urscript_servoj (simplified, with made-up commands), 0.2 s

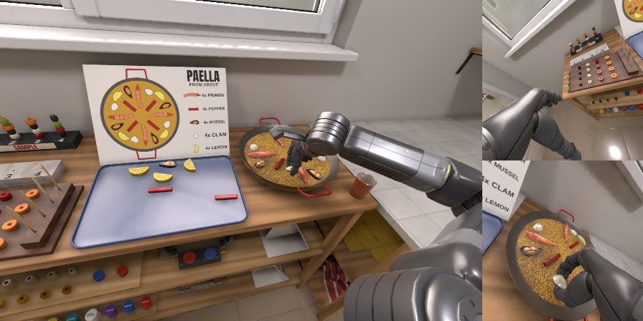R joints 118 101 -105 126 54 -82 72, 379 -500 71, 0 0 -100, 71 -71 0, 21, tips 15 28 124, 24 64 125, 7 64 125, -10 42 56, -22 42 51. L joints 75 76 -26 112 80 -98 28, 443 400 241, 0 0 -100, -100 0 0, 96, tips 15 12 123, 21 -106 124, 4 -106 125, -13 -107 122, -28 -104 102. Torso joints 189. Base. Head -39 34. Camera 138 -56 481, 56 -52 -65, -62 -78 10
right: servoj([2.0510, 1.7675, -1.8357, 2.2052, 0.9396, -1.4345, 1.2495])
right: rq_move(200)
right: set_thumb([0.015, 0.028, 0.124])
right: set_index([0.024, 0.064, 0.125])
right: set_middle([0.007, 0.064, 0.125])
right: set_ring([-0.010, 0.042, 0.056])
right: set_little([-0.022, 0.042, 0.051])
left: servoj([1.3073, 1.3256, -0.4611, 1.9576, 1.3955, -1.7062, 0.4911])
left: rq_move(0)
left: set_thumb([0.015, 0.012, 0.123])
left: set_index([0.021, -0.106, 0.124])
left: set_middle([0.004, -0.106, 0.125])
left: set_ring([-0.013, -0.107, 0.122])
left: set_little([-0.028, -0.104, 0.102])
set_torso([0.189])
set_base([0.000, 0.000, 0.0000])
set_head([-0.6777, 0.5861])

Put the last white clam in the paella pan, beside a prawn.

right: servoj([2.0169, 1.7672, -1.8690, 2.2037, 0.9005, -1.3870, 1.2824])
right: rq_move(238)
right: set_thumb([0.016, 0.037, 0.122])
right: set_index([0.023, 0.060, 0.124])
right: set_middle([0.007, 0.060, 0.124])
right: set_ring([-0.011, 0.042, 0.056])
set_base([0.000, 0.000, -0.0001])
set_head([-0.6748, 0.5859])
